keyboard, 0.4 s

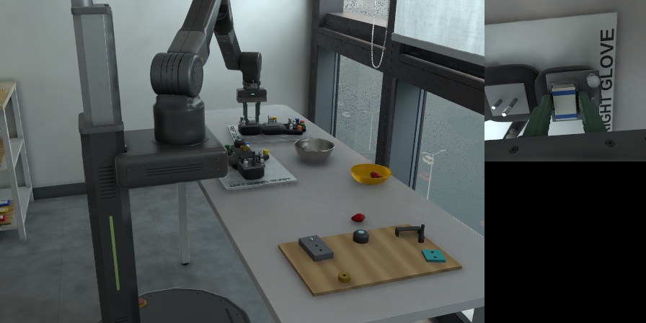R 33 567 1968, 0 100 0, -99 0 -15, 34. Base. Camera 637, 0 35 94, 100 0 0

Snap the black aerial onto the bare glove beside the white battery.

> d3 r27 s6 e1
